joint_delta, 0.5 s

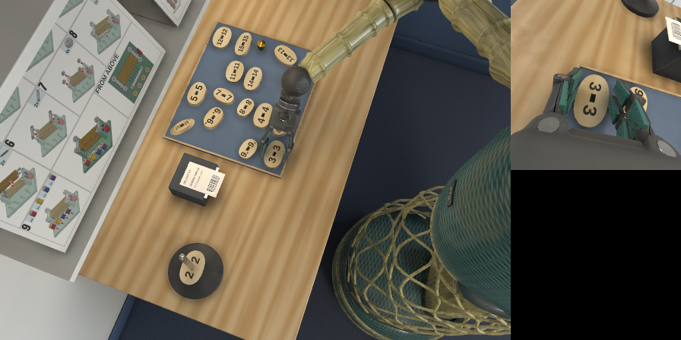R joints 53 56 102 111 96 44 -49, 628 -104 43, 3 71 -71, 100 -4 1, 57. Torso joints 712. Base. Camera 527 401 1369, 10 -31 -95, -95 -30 0

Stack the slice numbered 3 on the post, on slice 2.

R533492521531488534566492 T502 B500500500
